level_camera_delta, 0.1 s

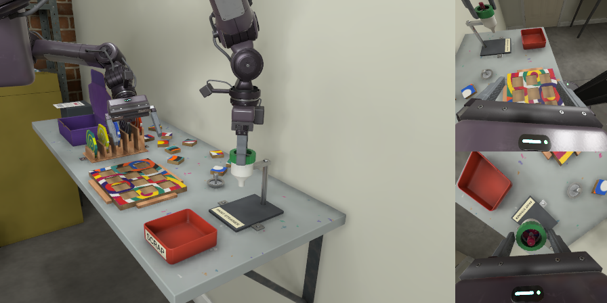R 43 308 792, 0 100 0, 10 0 100, 70. L -240 327 954, 39 64 -67, -89 8 -44, 110. Camera 474, 1 36 93, 100 -3 0

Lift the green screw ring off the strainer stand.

R500500500500509500500 L500500500
